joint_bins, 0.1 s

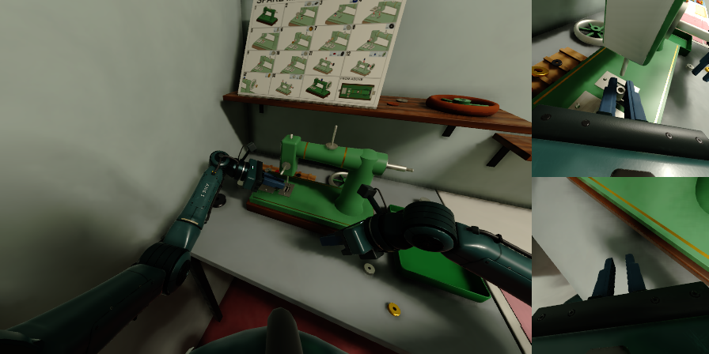R joints 36 58 -44 135 62 -68 -146, 393 -133 863, 38 49 -78, 55 -80 -23, 18. L joints 46 1 -11 64 -107 85 -68, 586 -8 884, 6 -92 -38, -100 -6 0, 12. Torso joints 310. Base. Head 4 36. Camera 116 6 1253, 80 6 -59, 7 -100 0

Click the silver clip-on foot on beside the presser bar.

128 128 128 128 128 128 128 41 128 127 127 127 128 127 128 1 128 128 128 128 128 128
